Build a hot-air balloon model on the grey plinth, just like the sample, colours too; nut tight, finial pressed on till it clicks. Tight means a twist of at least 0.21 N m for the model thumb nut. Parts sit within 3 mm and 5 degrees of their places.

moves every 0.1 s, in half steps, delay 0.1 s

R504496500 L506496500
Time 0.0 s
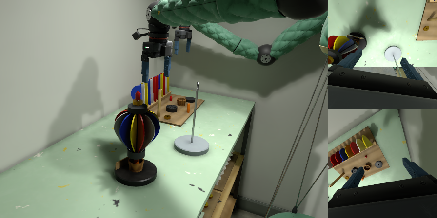C521 R531574673500600500560500580110e647565646 L499570501500600500560500580110e572493399

B500501500
B500504500
B499508500
B499511500
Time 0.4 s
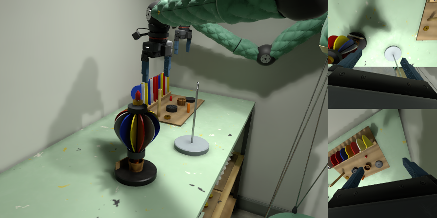C521 R531574672500600500560500580110e647565646 L498570500500600500560500580110e572493398

B498515500
B498520500
B498523500
B497526500
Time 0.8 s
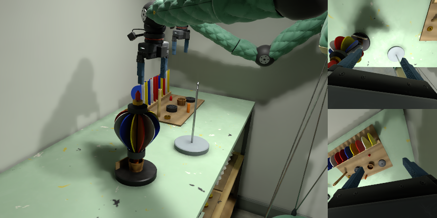C521 R527574666500600500560500580110e643565640 L495570494500600500560500580110e568493393

B497530500
B497533500
B496536500
B496538500
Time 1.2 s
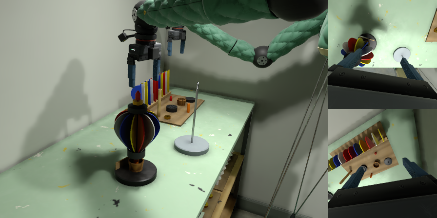C521 R521574655500600500560500580110e637565630 L488570483501600500560500580110e562493383

B496541500
B496543500
B495545500
B495546500
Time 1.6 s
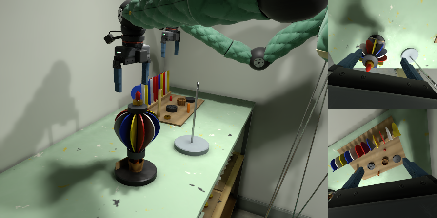C521 R512574640500600500560500580110e628565615 L479570468500600500560500580110e553493368

B495547500
B495548500
B495548500
B496547500
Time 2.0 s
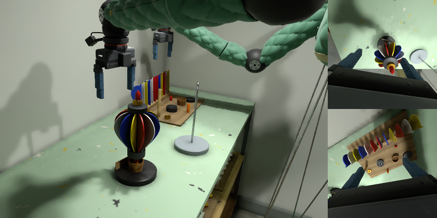C521 R502574624500600500560500580110e619565599 L469570451501600500560500580110e543493351

B495549500
B495547500
B495545500
B496546500
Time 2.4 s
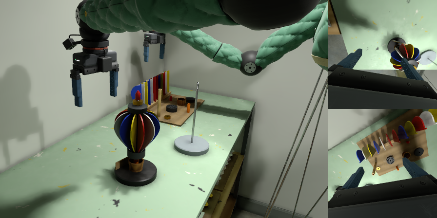C521 R492574607500600500560500580110e609565582 L459570435501600500560499580110e533493335

B496544499
B496542500
B496539500
B496537500
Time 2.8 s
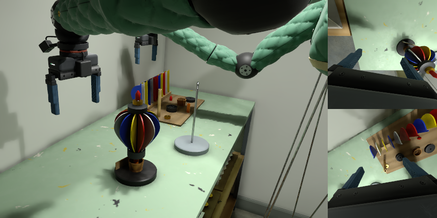C521 R482575592500600500560500580110e599565567 L449570419501600500560500580110e524493319

B496534500
B497530500
B497527500
B498523500
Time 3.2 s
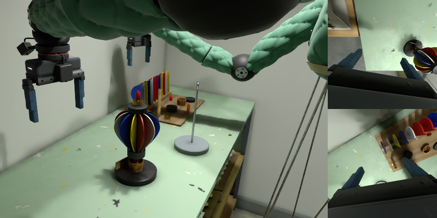C521 R476574580500600500560500580110e592565554 L442570408500600500560500580110e516493307

B498520500
B498516500
B499512500
B499508500
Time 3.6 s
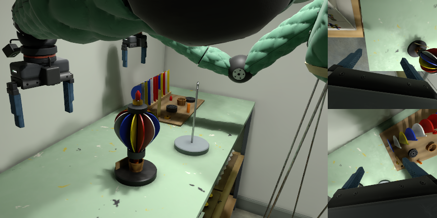C521 R472575573500600500560500580110e588565547 L438570401501600500560500580110e512494300

hold
hold
hold
hold
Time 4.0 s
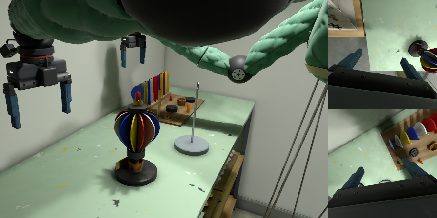C521 R471574572500600500560500580110e587565545 L438570400500600500560500580110e511493298

hold
hold
hold
hold
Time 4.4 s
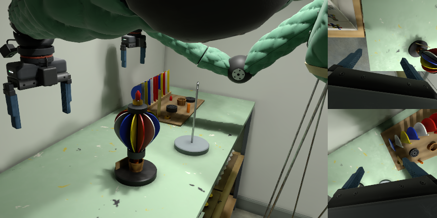C521 R471574572500600500560500580110e586565545 L438570400501600500560500580110e511493298

hold
R521506509498480496500e513480557 L506496500
R539516518496462492493e533472600 L506496500
R562526535493442486500e551462623
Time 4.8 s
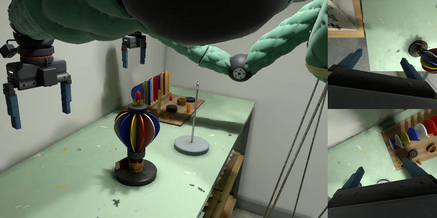C521 R473576573502600500552499585110e588565549 L438570400501600500560499580110e511493298

R578534540491424480500e555452625
R595540551493410476496e561446625
R603542555497404474500e564448611
R609544558503400474496e567454597
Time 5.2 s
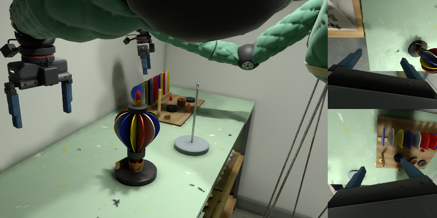C521 R489584581517599502499499600099e602557575 L438570401500600500560500580110e511493298

R611544560507402474500e573460582
R614544564511400475495
R614544568515400477500
R610544566519402481496
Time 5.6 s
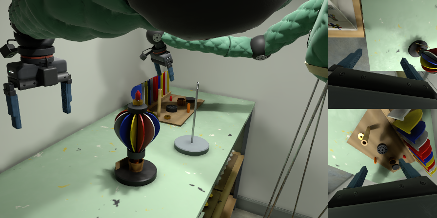C521 R511593594526593525433499574090e621549595 L438570400501600500560500580110e511493298

R606544566523402485500
R595542561524402491496
R585544558524400495500
R569542550524402501495
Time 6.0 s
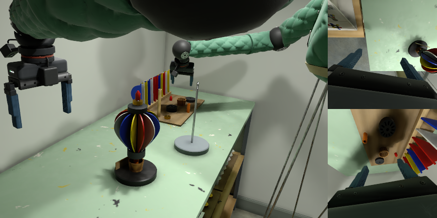C521 R534604609501584555400500503082e654537614 L438570400500600500560500580110e511493298

R556542545526404505500
R546542542525402509496
R532540532521406513500
R523540527517410517500
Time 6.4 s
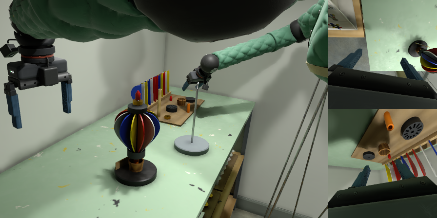C521 R543612617464574557416501445073e673529619 L438570400500600500560500580110e511494298

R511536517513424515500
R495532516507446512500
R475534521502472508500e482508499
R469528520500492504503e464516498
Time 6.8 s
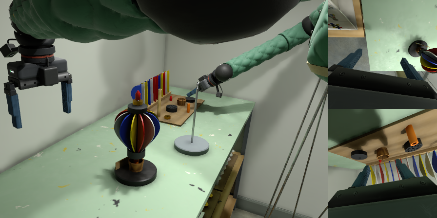C521 R544620621434565538451501413073e689522620 L438570400500600500560500580110e511494298

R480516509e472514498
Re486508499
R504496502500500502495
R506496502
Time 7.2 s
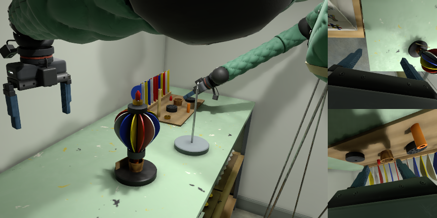C521 R540623623433565537452500412076e686524620 L438570400501600500560500580110e511494298

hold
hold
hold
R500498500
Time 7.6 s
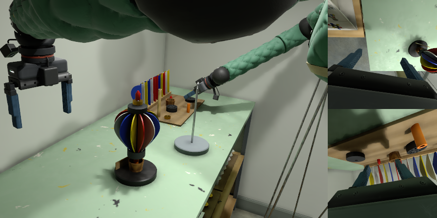C521 R540623623433564537452500412071e686525620 L438570400500600500560500580110e511494298

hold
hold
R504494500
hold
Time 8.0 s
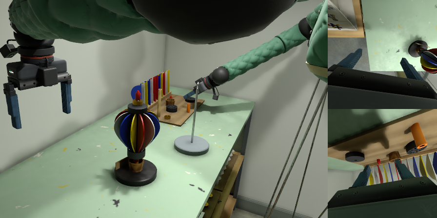C521 R540623623433564537452500412071e686524620 L438570400500600500560500580110e511494298

hold
hold
R486498495500520500500
R467498490500542500500
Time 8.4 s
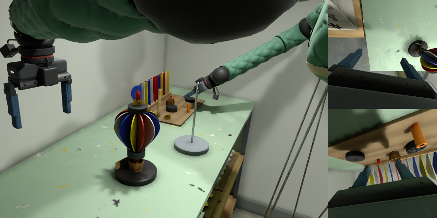C521 R539623623435564540448500415071e684526620 L438570400500600500560500580110e511494298

R447498481500564500500
R439498477500580500500
R432498468500590500500e343592442
R436496469500588500500
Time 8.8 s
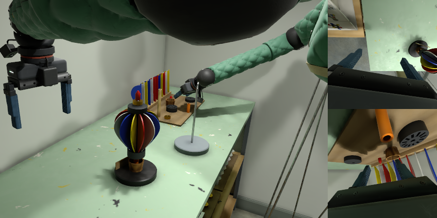C521 R527623618463565567413500451071e662542612 L438570400501600500560500580110e511494298

R448496471500572500500
R467496478502554500500
R487496487502530500500
hold
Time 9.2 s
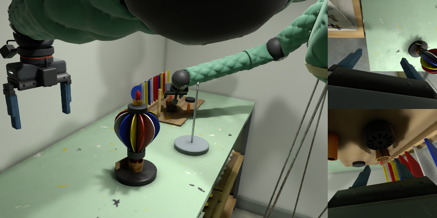C521 R519623614491564576401500488071e644550603 L438570400501600500560500580110e511494298

hold
hold
R500498500
hold
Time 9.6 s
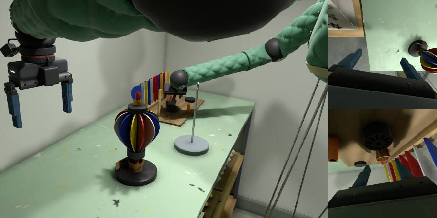C521 R519623614492564576401500489071e642551602 L438570400500600500560500580110e511494298

hold
hold
hold
hold
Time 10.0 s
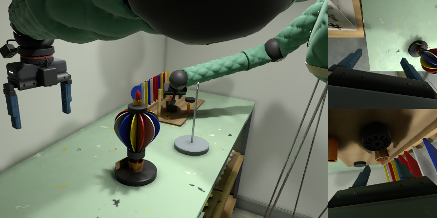C521 R519623614492564576401500489071e641551601 L438570400501600500560500580110e511494298

hold
R504498502
hold
hold
hold
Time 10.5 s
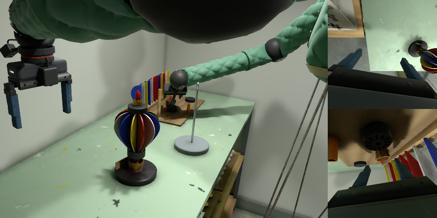C521 R519623614492564576401500489071e642551602 L438570400500600500560500580110e511494298

R501508512
R497520524
R496526532
R496526532
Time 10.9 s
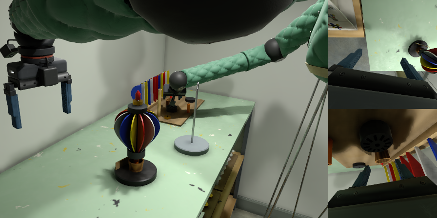C521 R518627618492564576401500489071e641552601 L438570400500600500560500580110e511494298

R498524530
R499520526
R501512516
hold
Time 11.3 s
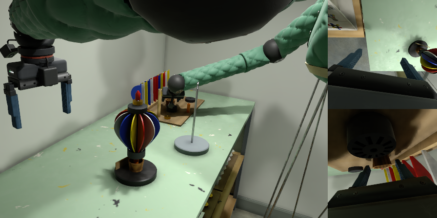C521 R517631623492564576401500489071e640552600 L438570400501600500560500580110e511494298

hold
R504496500500500500460
R502496500500500500460
R502498500500500500460
R502498500500500500460
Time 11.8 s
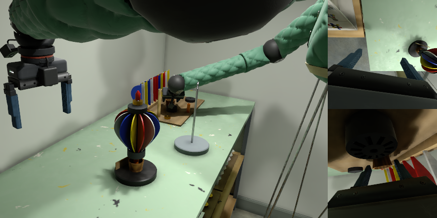C521 R517631623492564576401500489054e640552600 L438570400500600500560500580110e511494298

R504498500500500500490
R504498500500500500490
R502498500500500500490
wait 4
R502472500
R504446496498496500500
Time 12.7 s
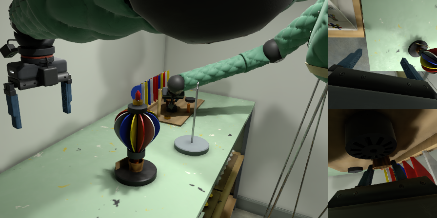C521 R517631623492564576401501489050e639552600 L438570400500600500560500580110e511494298

R503434478498480502500
R504440454500462500500
R504440424500442500500
R507434400500430500500e556450543
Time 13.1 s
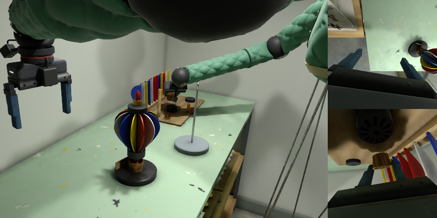C521 R517619616478565573404501471050e649545608 L438570400501600500560500580110e511493298

R510434387500430502500
R508434383500434500500
R510432381500442500500
R512432383498452500500
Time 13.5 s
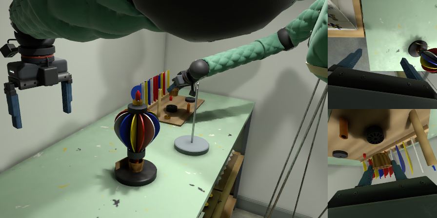C521 R519607596449564558425501434050e658538614 L438570400500600500560500580110e511494298

R514432385498462500500
R514432385500470500500
R516434389500478500500
R516432387500480500500
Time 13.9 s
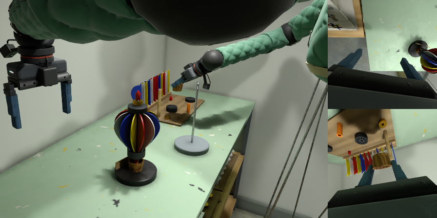C521 R521594572436564541447501415050e661533617 L438570400500600500560500580110e511494298

R516434389500478500500
R518434387500476500500
R522432385498472500500
R522434387498470500500e458486500
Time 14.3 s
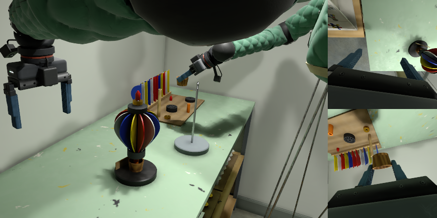C521 R524580549430564531461501408050e656532616 L438570400500600500560500580110e511494298

R522436389500468500500e454484502
R524440391500466500500e452486499
R519452413500472500500e460488500
R515466439498480500500
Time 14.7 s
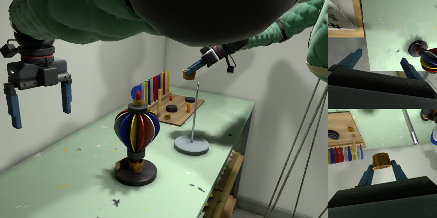C521 R529567525425565514483501402050e648529617 L438570400500600500560500580110e511494298

R510480467498488500500
R507490486
R504496496500498500500
hold
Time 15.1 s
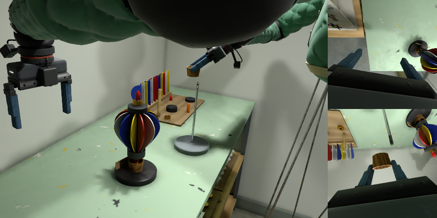C521 R531562516424565506493500400050e644528617 L438570400500600500560500580110e511494298

hold
R511498483
R520500467
R524502459
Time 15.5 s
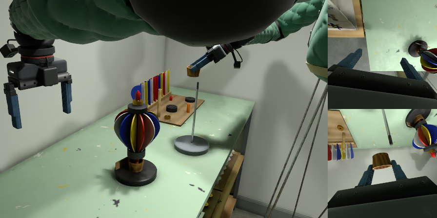C521 R531562515424565505493500400050e644529616 L438570400500600500560500580110e511494298

R522506461
R517510475
R509516489
R504518500
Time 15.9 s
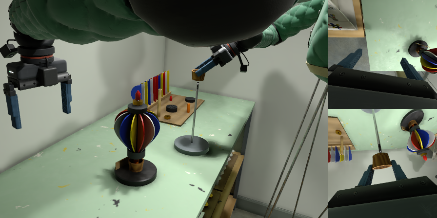C521 R535564508424565506493500400050e641534613 L438570400500600500560500580110e511494298

R504516502
R504508500
R502502500
R502498500
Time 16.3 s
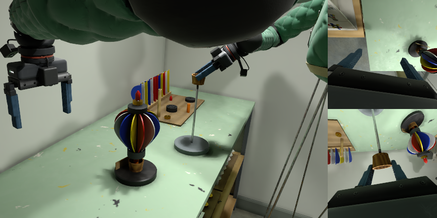C521 R535567507424565506493500400050e642535612 L438570400500600500560500580110e511494298

hold
R504500500
R504514500
R504532502
R504556502
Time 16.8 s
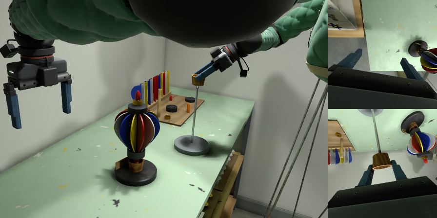C521 R535569507424565506493500400050e642536612 L438570400500600500560500580110e511494298

R504576500
R502592500
R502598500
R504598502
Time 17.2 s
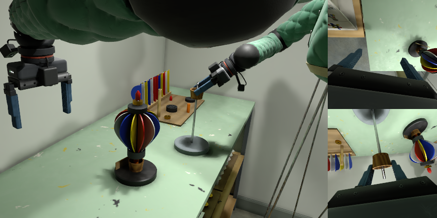C521 R535584507424565506493500400050e646542609 L438570400500600500560500580110e511494298

R504598502
R504598500
R504600500
R504600500
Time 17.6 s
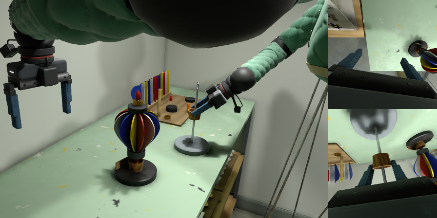C521 R535607507424565506493500400050e651552603 L438570400500600500560500580110e511494298

R504596500
R504576500
R504554502
R504528500
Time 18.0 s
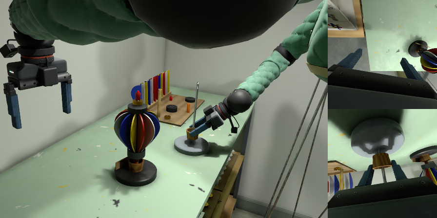C521 R535626507424565506493500400050e653558599 L438570400500600500560500580110e511494298

hold
hold
hold
R502498502500500500516
hold
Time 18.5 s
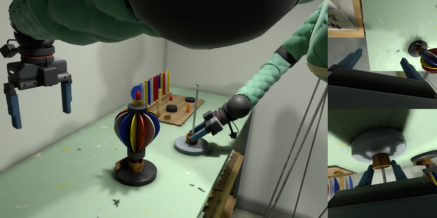C521 R535628507424565506493500400050e654558598 L438570400500600500560500580110e511495298

hold
hold
R512486499
R528468497
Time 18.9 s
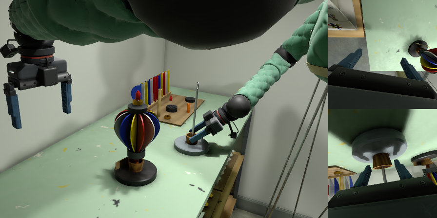C521 R535628508424565506493500400066e654558598 L438570400500600500560500580110e511495298

R542452498
R548446499
R545452522500504502497
R537468554500508502507
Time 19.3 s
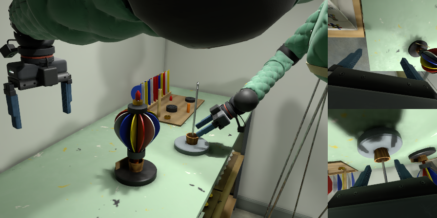C521 R542620507424565506493500400066e658555601 L438570400500600500560500580110e511494298

R529484589500512500504
R528488613500518500500
R529486621500522500490
R529486627500524500495e558448533
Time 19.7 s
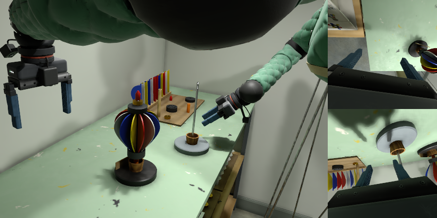C521 R548616523425565512484500401059e670548608 L438570400500600500560500580110e511495298

R527486629500524502496e552448529
R523486629500526502500
R519488629500530500489
R511492628500530500500
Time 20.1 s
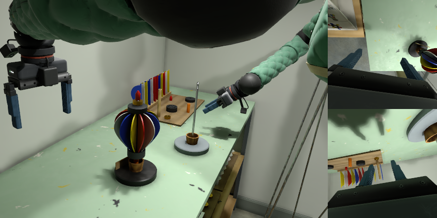C521 R554613553428564527465500406042e686535615 L438570400500600500560500580110e511495298

R501500632502530500494
R493508629502530500500
R484514619500528500497
R481518599500522500500
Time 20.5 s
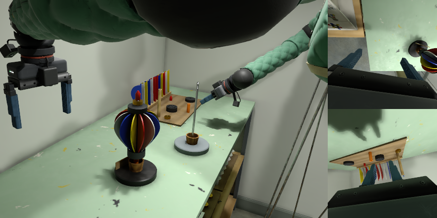C521 R553613577435564540448500415036e689531616 L438570400500600500560500580110e511495298

R476524571500514502500
R472530546e466510500
R477526525e468510500
hold
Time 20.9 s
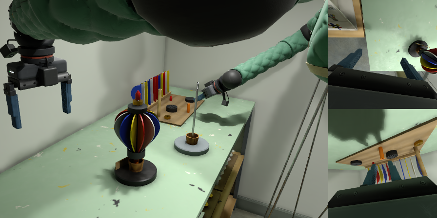C521 R548619593439564547439499421033e686532616 L438570400500600500560500580110e511495298

hold
hold
hold
R502498500
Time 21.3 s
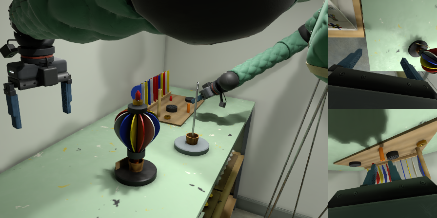C521 R546620594439564547439500421033e684532616 L438570400500600500560500580110e511494298

hold
R500500500
hold
R502498498
